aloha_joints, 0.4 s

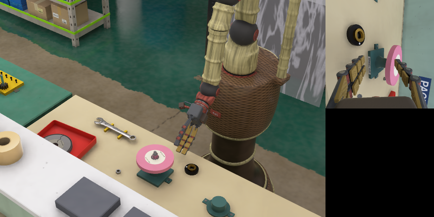R joints -10 -3 70 105 0 -52 -90, 579 96 88, 86 15 -49, 48 9 87, 73. Torso joints 243. Camera 1713 1014 1431, -59 -52 -62, -67 74 0
[-0.173, -0.052, 1.216, 1.829, 0.001, -0.913, -1.575, 0.56, 0.243]

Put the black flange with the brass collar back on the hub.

[-0.246, 0.033, 0.874, 1.757, 0.007, -0.024, -1.582, 0.59, 0.243]
